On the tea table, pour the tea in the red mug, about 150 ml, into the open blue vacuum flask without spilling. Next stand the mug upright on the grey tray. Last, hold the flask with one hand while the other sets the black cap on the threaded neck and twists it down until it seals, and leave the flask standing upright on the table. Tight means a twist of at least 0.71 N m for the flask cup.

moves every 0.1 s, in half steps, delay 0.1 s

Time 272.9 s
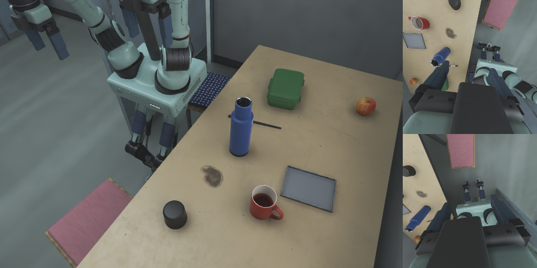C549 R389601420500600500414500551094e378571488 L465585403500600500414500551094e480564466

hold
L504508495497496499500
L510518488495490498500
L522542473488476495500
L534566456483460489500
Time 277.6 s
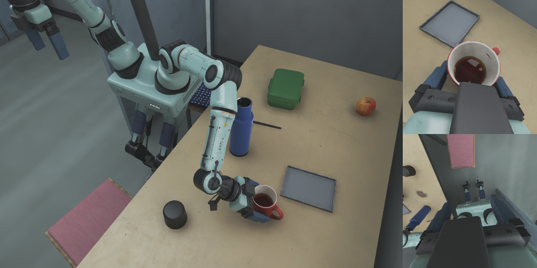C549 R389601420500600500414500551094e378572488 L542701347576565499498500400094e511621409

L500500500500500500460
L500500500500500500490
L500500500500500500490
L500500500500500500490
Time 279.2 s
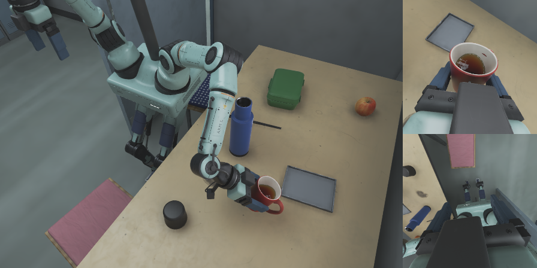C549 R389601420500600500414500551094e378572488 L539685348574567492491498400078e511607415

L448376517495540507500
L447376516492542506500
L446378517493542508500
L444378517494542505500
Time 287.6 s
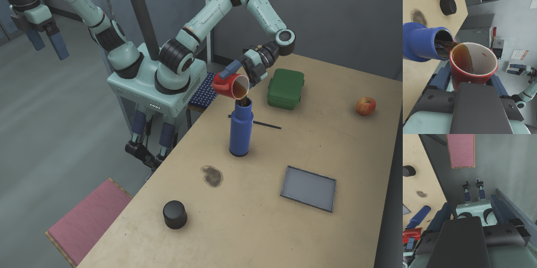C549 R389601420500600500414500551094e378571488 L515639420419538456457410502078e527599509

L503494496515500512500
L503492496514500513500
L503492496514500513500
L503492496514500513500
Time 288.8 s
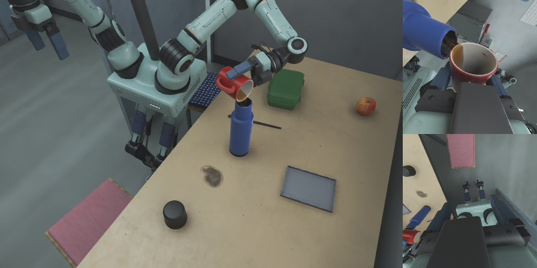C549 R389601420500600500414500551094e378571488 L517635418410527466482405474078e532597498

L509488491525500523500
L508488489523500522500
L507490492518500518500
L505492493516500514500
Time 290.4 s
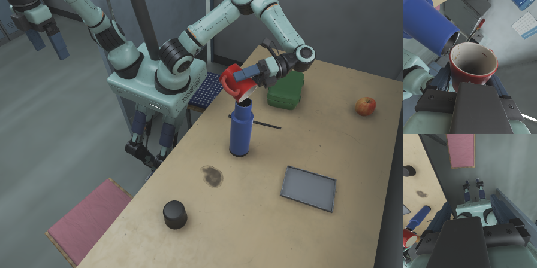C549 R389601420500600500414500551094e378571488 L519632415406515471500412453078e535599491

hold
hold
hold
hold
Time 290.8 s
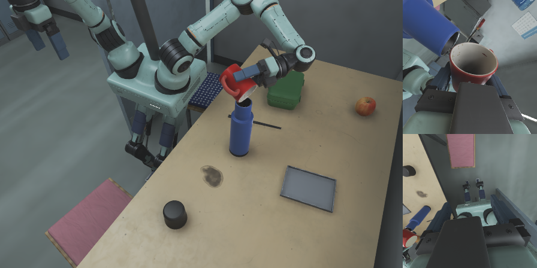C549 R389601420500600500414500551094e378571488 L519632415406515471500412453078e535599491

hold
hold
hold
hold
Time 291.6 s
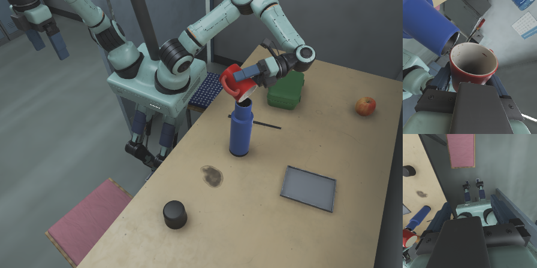C549 R389601420500600500414500551094e378571488 L519632415406515471500412453078e535599491

hold
hold
hold
hold
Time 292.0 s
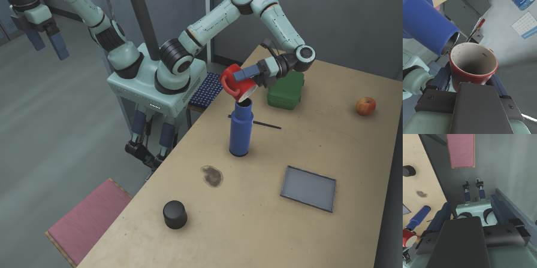C549 R389601420500600500414500551094e378571488 L519632415406515471500412453078e535599491

hold
hold
hold
hold
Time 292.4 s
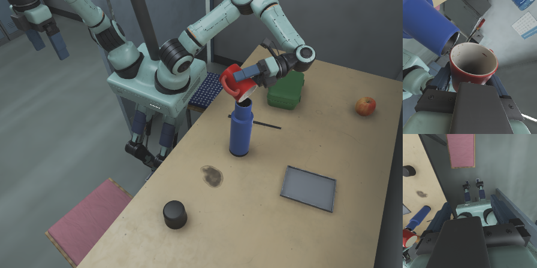C549 R389601420500600500414500551094e378571488 L519632415406515471500412453078e535599491

hold
hold
hold
hold
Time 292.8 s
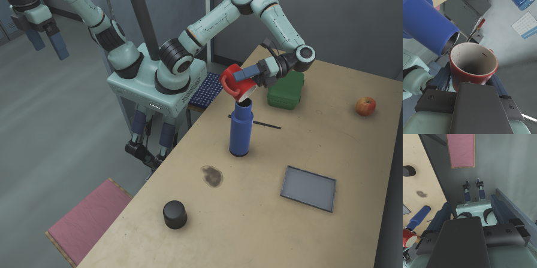C549 R389601420500600500414500551094e378571488 L519632415406515471500412453078e535599491

hold
hold
hold
hold
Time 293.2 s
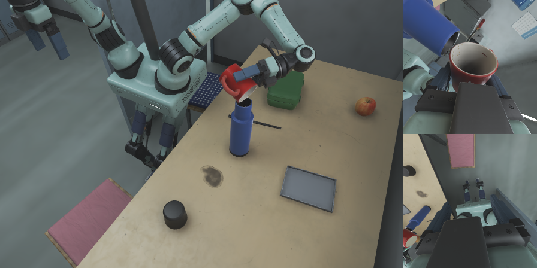C549 R389601420500600500414500551094e378571488 L519632415406515471500412453078e535599491

hold
hold
hold
hold
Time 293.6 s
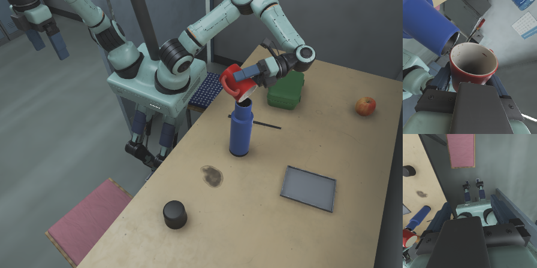C549 R389601420500600500414500551094e378571488 L519632415406515471500412453078e535599491

hold
hold
hold
hold
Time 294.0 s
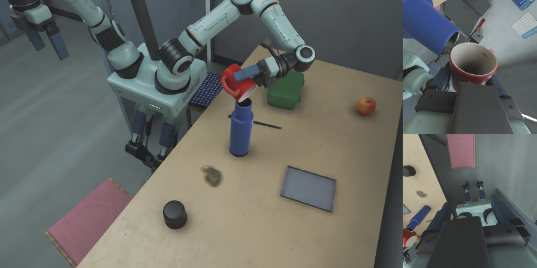C549 R389601420500600500414500551094e378571488 L519632415406515471500412453078e535599491

hold
hold
hold
hold
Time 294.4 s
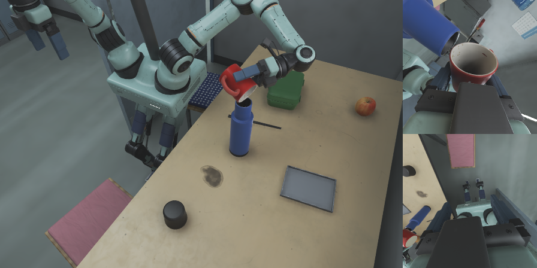C549 R389601420500600500414500551094e378571488 L519632415406515471500412453078e535599491

hold
hold
hold
hold
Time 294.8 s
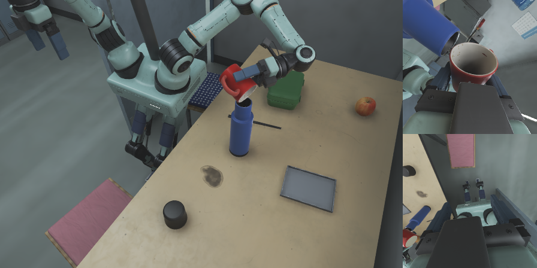C549 R389601420500600500414500551094e378571488 L519632415406515471500412453078e535599491

hold
hold
hold
hold
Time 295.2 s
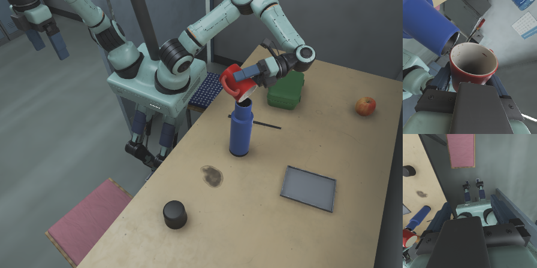C549 R389601420500600500414500551094e378571488 L519632415406515471500412453078e535599491

hold
hold
hold
hold
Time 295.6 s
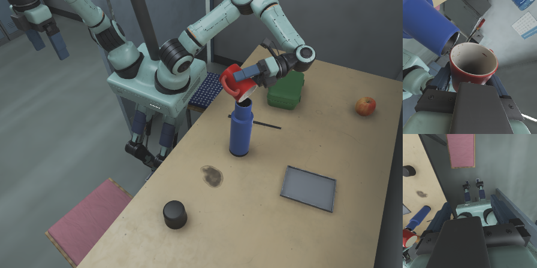C549 R389601420500600500414500551094e378571488 L519632415406515471500412453078e535599491

hold
hold
hold
hold
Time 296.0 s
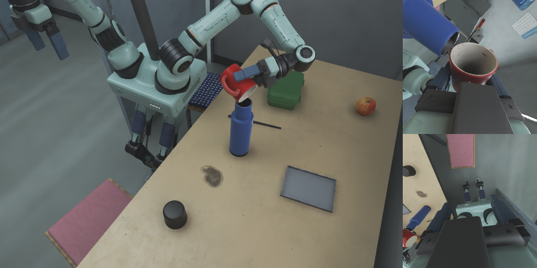C549 R389601420500600500414500551094e378571488 L519632415406515471500412453078e535599491

hold
hold
hold
hold
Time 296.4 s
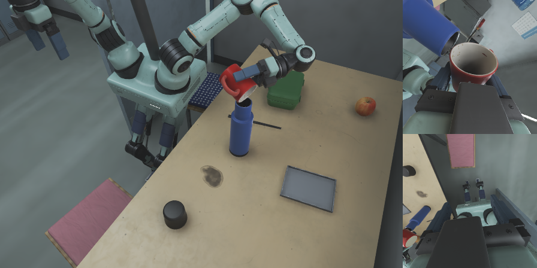C549 R389601420500600500414500551094e378571488 L519632415406515471500412453078e535599491

hold
hold
hold
hold
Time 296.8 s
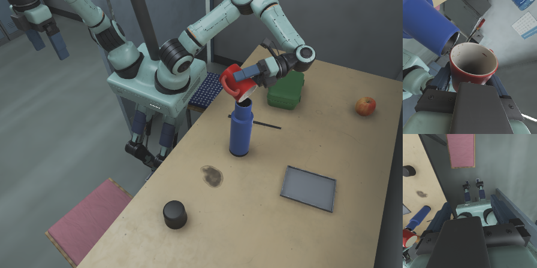C549 R389601420500600500414500551094e378571488 L519632415406515471500412453078e535599491

hold
hold
hold
hold
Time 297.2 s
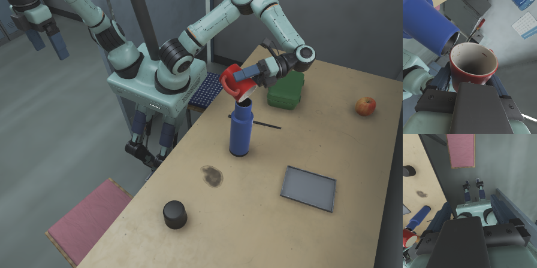C549 R389601420500600500414500551094e378571488 L519632415406515471500412453078e535599491

hold
hold
hold
hold
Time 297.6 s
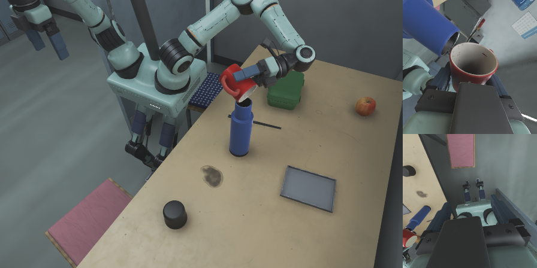C549 R389601420500600500414500551094e378571488 L519632415406515471500412453078e535599491

hold
hold
hold
hold
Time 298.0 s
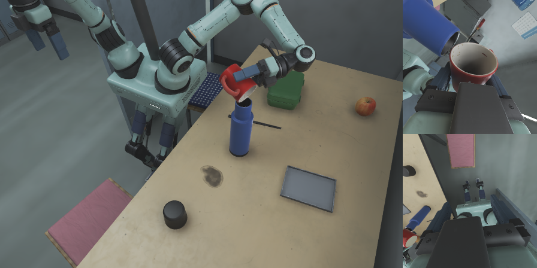C549 R389601420500600500414500551094e378571488 L519632415406515471500412453078e535599491

hold
hold
hold
hold
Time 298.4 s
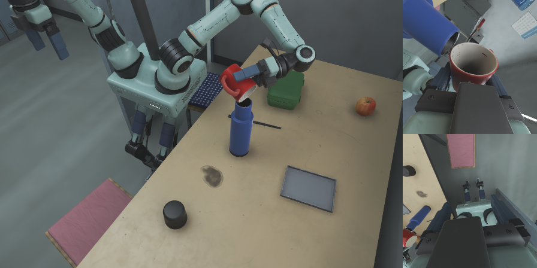C549 R389601420500600500414500551094e378571488 L519632415406515471500412453078e535599491

hold
hold
hold
hold
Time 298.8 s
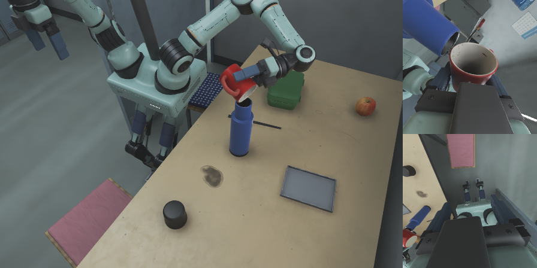C549 R389601420500600500414500551094e378571488 L519632415406515471500412453078e535599491

hold
L499496503494500496500
L496492505487500488500
L493486499475498477500
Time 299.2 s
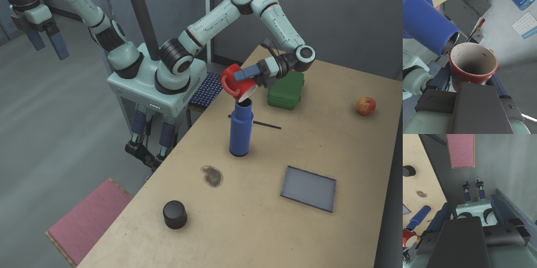C549 R389601420500600500414500551094e378571488 L519632415406515471500411454078e535599491

L490484485465496466500
L495488442460490457500
L503498395460484453500
L515506358459478451500
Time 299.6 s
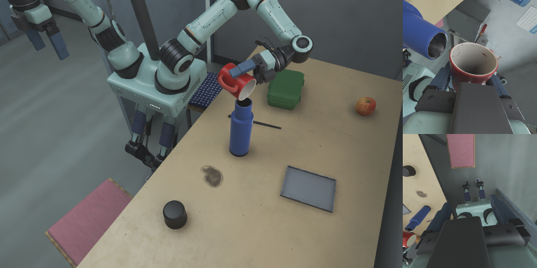C549 R389601420500600500414500551094e378571488 L518629412410526464484406471078e531595494

L526514345461476450500
L546524348462474448500
L566532356465474444500
L589544371466474443500
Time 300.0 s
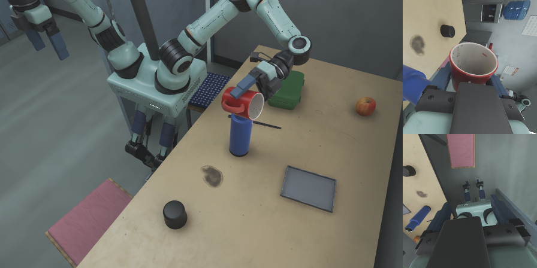C549 R389601420500600500414500551094e378571488 L522632387427541446458410489078e532594485

L606554387470474441500
L620570410472474440500
L626580431475474438500
L629592454480474438500
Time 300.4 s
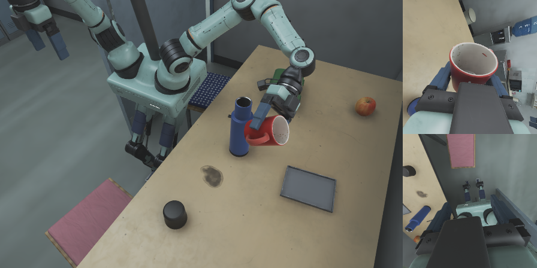C549 R389601420500600500414500551094e378571488 L539641366453551428430429496078e536597475

L629598472483474437500
L626606487486474438500
L623608498488476437500
L618610507490476440500
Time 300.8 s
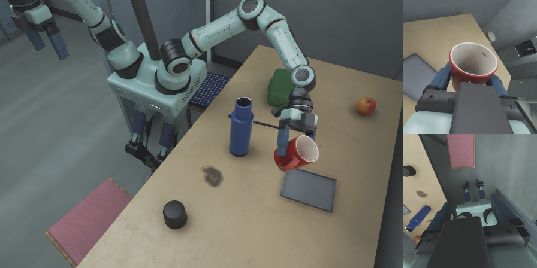C549 R389601420500600500414500551094e378571488 L562658359485553417409460490078e541605474

L612610508491478442500
L590612510492480454500
L564612506494486467500
L534594505497492481500
